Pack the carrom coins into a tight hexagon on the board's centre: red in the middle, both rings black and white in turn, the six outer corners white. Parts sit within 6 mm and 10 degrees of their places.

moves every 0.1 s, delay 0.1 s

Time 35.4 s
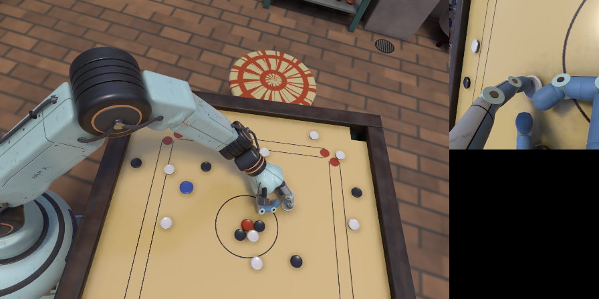C560 R558695321567563461446578532010t500500647i517509609m484510608e464589322

R489502497500503500500
R478501496500505500500
R469501495500506500500t500501499
R465500493500507499500t500502498
R466501492499508498500
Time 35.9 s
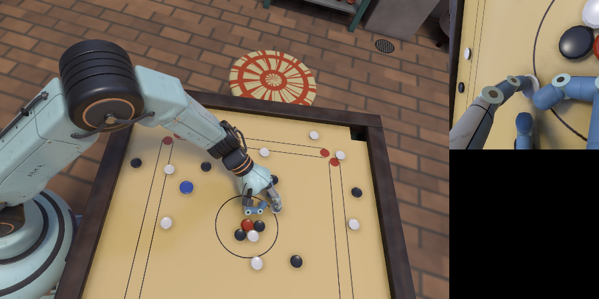C560 R547695319564562456449578536011t500499648i517509609m484510608e461587323

R472501491499506499500
R478501490499505500500
R486500491500504501500t500502499
R492500494500503501500
hold
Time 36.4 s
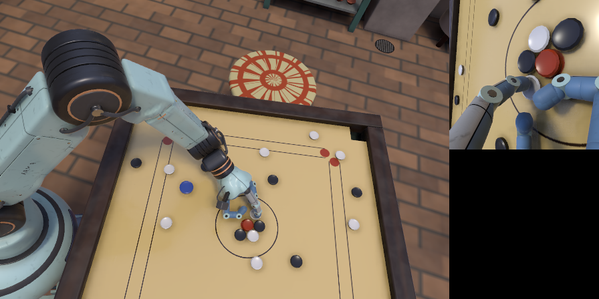C560 R535695314561561449454579540010t500500646i517509609m484510608e457583323

R499501499
hold
hold
R500495500t500502500
R500490501
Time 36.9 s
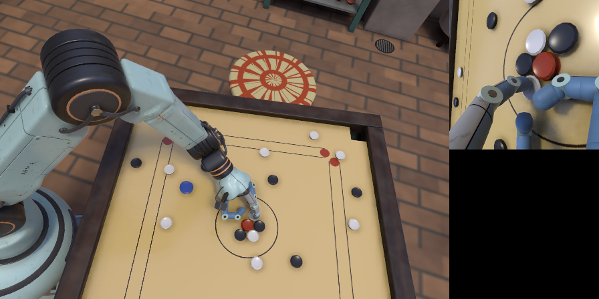C560 R534695313560561449454579540010t500500646i517509609m484510608e457582323

R501490508500501499500
R504493517500502499500t500499500
R507494531499503500500
R509492543499504499500
R510493550499505499500
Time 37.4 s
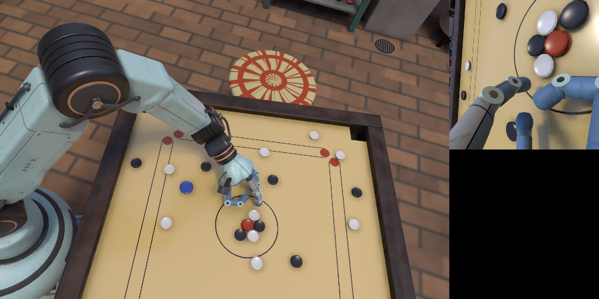C560 R536690323559561446456580541010t500501646i517509609m484510608e456582326

R510495551499505499500
R510499551499505499500
R511501552499505499500
R510503550499504499500
R509504544499504498500
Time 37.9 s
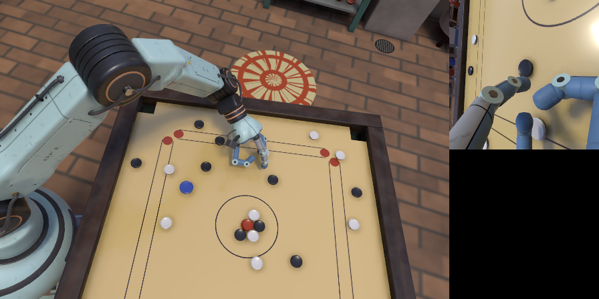C560 R541689351554559439461581544010t500500646i517509609m484510608e459594341

R507504534
R505503521500501499500
R502501509
R501500502500500500500
hold
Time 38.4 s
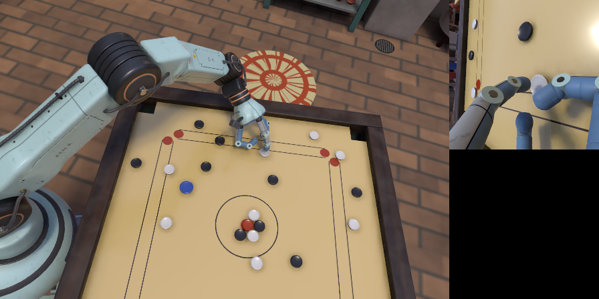C560 R544690364552557437464582544010t500500646i517509609m484510608e461606350

R500500500
R500501500
R500508500
R500514500
R500513500
R500508499
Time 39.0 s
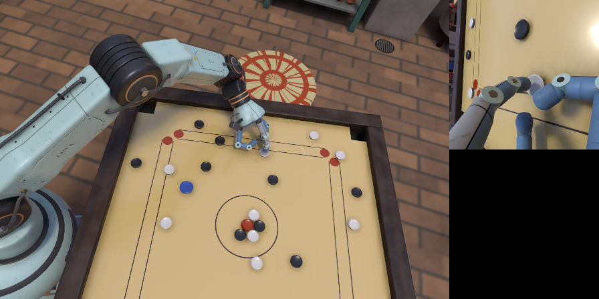C560 R544694364552557437464582544010t500500646i517509609m484510608e462609351

R498503495500501500500
R495501489
R490501478500502500500
R486501469500503500500
R481500461500504500500t500501500
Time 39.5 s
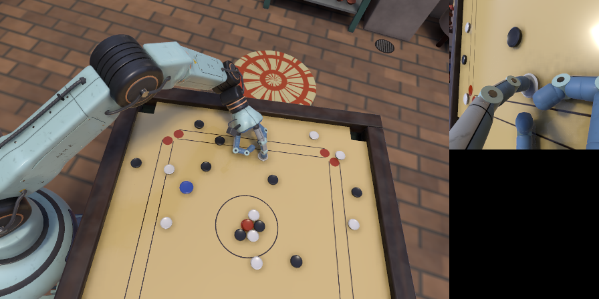C560 R542695359552557436465582545010t500499647i517509609m484510608e462606349

R479501457500504500500
R477501455500505500500
R477500455500505501500
R479500455500505501500t500502499
R480501455500505501500
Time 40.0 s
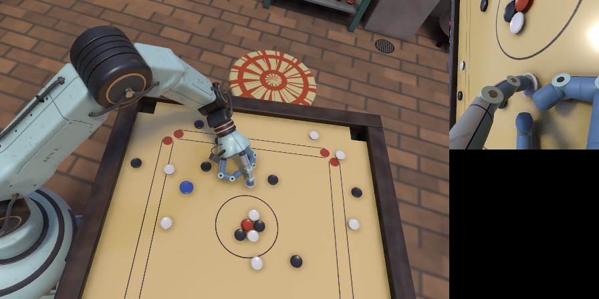C560 R529695333546557432469582548010t500499647i517509609m484510608e459591337

R482501457500504500500t500502499
R485501461500504500500
R490500467t500503499
R494500474499503501500
R498501483
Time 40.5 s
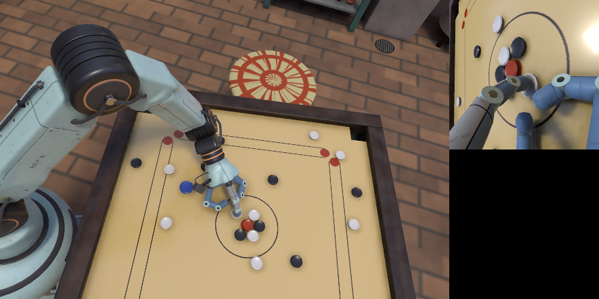C560 R521695314542557430471582550010t500500647i517509609m484510608e458586329

R501501490t500502499
R501501495
hold
hold
Rt500502498
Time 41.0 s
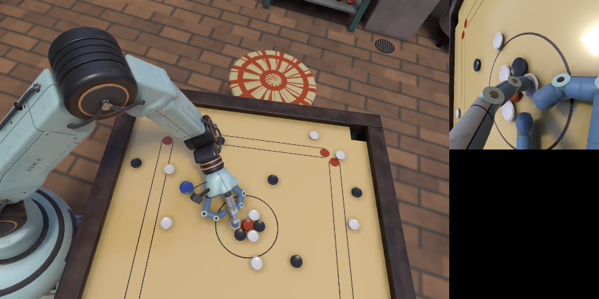C560 R521695308541557429472582550010t500500647i517509609m484510608e458585327

R502500501
R501495501
R501491502
R499491509500501500500t500499500
R498494519t500498501
R496494533500501500500
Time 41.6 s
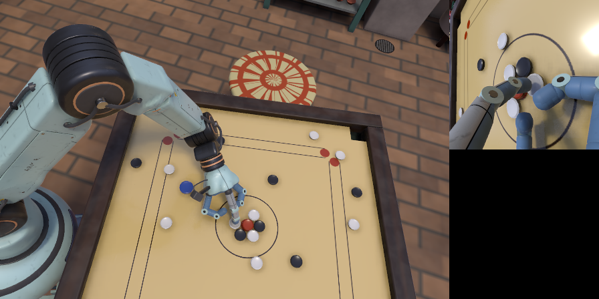C560 R521692310540557428472582550011t500502645i517509609m484510608e457584327

R493493545500502500500t500499501
R492493551500502500500
R492495553500502500500
R491497554500502500500
R491499553500502500500
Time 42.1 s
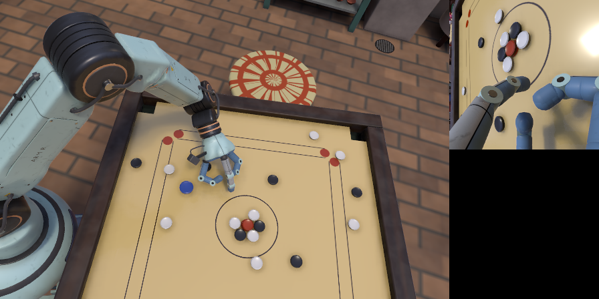C560 R516689336538557427474582551010t500500647i517509609m484510608e454588340

R492500553500502500500
R492502552500502500500
R492504551500502500500
R493504547
R495503534501501500500
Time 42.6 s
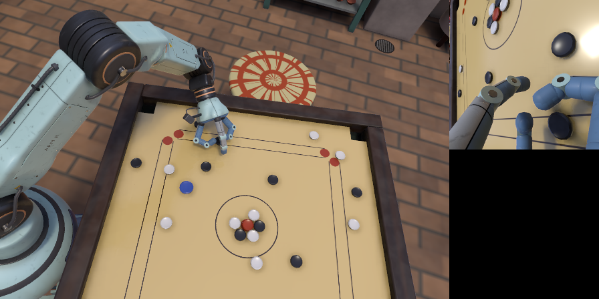C560 R512689362535557426476582551010t500500647i517509609m484510608e453598353

R496502521
R498501510
hold
hold
hold
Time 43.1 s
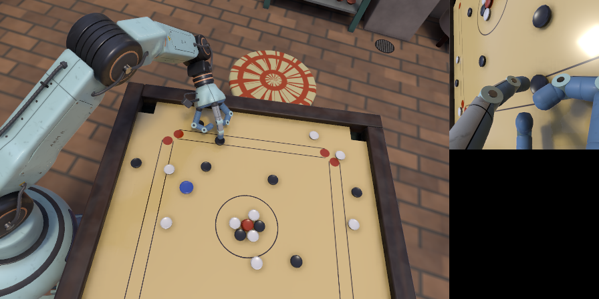C560 R510690372534558426476582552010t500500647i517509609m484510608e452603359

R501508500
R501515500
R500513500
R500508499
R501504495500502500500
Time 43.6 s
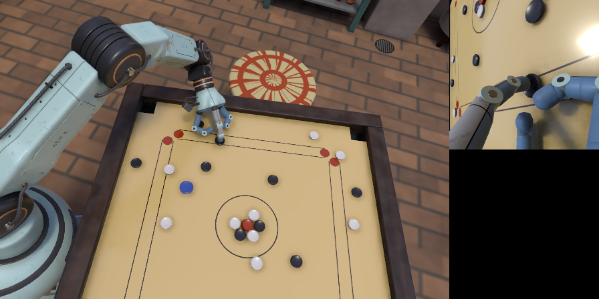C560 R510695372534557426476582552010t500500647i517509609m484510608e453606360

R504501489500504500500
R509501478500506500500t500501500
R513501468500508500500
R517501461500510500500
R519500457500512500500t500502499
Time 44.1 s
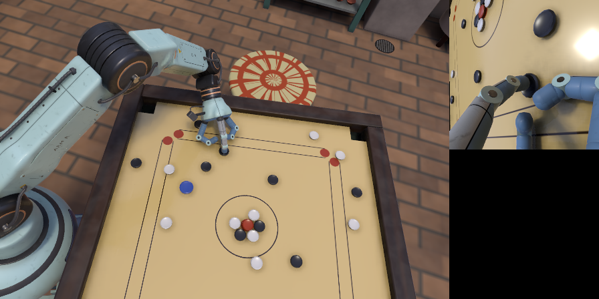C560 R514695361526557422482582554010t500499647i517509609m484510608e456605356

R518500454500513500500
R516501451500513500500
R514501451500513500500t500502499
R513501450500513500500
R510501454500512500500
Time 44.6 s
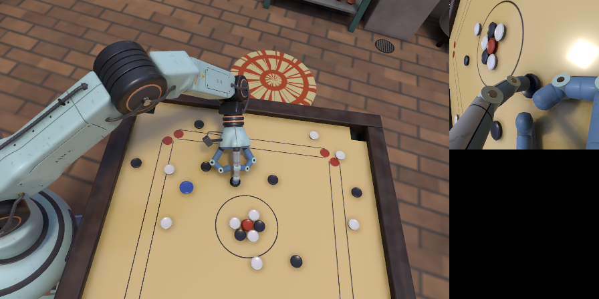C560 R522695336507557418495582557010t500499647i517509609m484510608e465605344

R509501458500510500500
R508501465500508500500t500503499
R506501471500507500500
R504501480500505500500
R502501488500503500500
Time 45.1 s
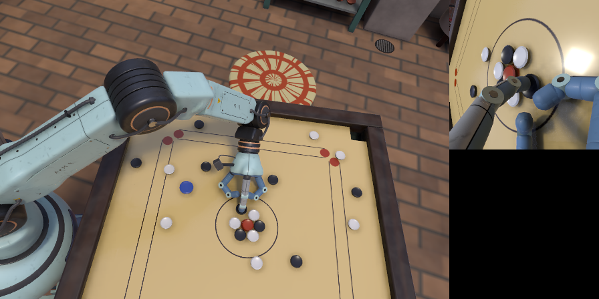C560 R526695317494558418505582557010t500500647i517509609m484510608e471605334

hold
hold
hold
R500495499
R500490500
R497490505t500501499
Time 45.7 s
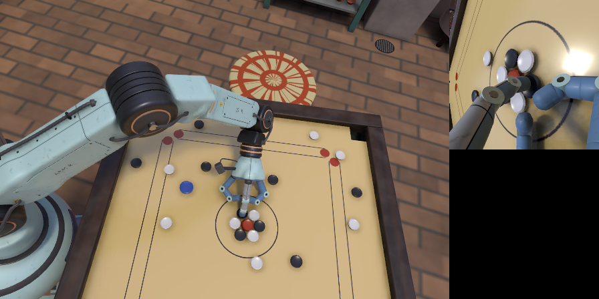C560 R526694315492558419506582557010t500501647i517509609m484510608e471605333

R492494512499501500500t500499500
R485494521499502500500t500498501
R479492529500502500500
R475492534500502500500
R474495536500503500500
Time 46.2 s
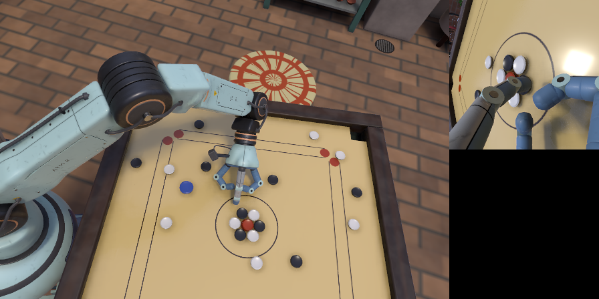C560 R520690324491557418507582557010t500501647i517509609m484510608e468602336

R474498537500504500500
R474501537
R475503535500503501500
R478504530500503501500
R484504522
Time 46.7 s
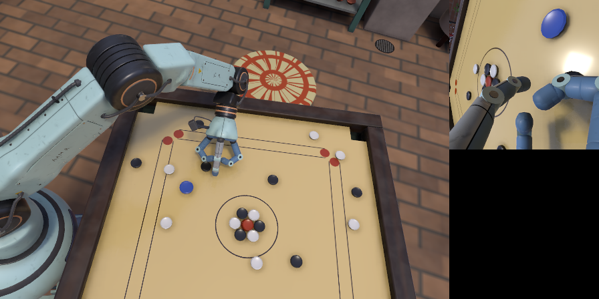C560 R506689343487557419510582556010t500500647i517509609m484510608e463603345

R491502513
R496501506501501500500
hold
hold
R500508499
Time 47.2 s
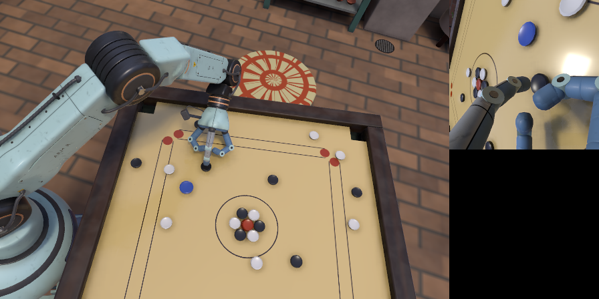C560 R501690350485557419511582556010t500500647i517509609m484510608e461604349

R500515500
R500514500
R500508499
R502503495500501500500
R506501489500502500500
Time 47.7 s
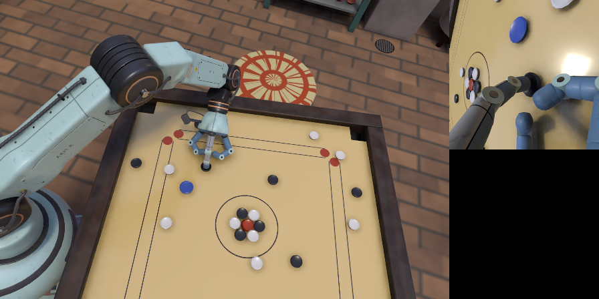C560 R501695349485557419511582556010t500499647i517509609m484510608e463607349

R511501479500505500500
R516501469500507500500t500501499
R521501461500508500500
R523501456500509500500
R523501457500509500500t500502499
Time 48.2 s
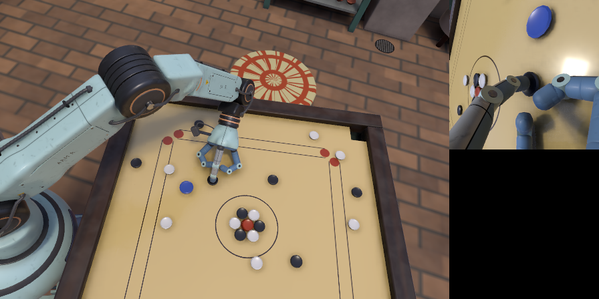C560 R507695337477557421516582555010t500499647i517509609m484510608e467608343

R521501460500509500500
R517500467500507500500
R513500474500505500500
R509501483500503500500
R506501489t500502499
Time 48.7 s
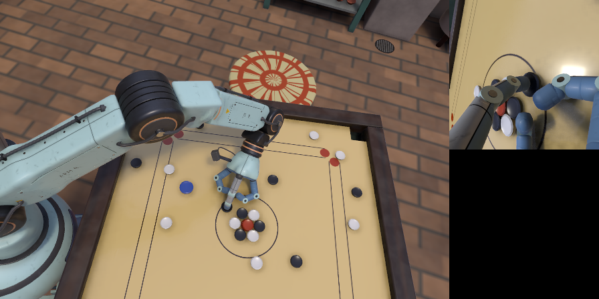C560 R518695318465557426524582552010t500500647i517509609m484510608e475611332

R503501494499501499500
hold
R500501500500500500500
hold
R500500500t500503499
